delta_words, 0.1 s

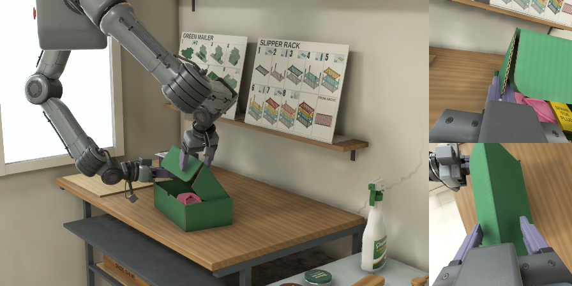R -61 509 1917, -19 87 46, 91 -2 42, 71. L -143 582 2078, 91 14 40, 41 -2 -91, 6. Base. Camera 695, 0 23 97, 100 0 0

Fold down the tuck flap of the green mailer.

R right 4 down 8 away 2 tipnear 1 tipleft 2 close 1 L right 0 tipaway 0 close 6 B500500500
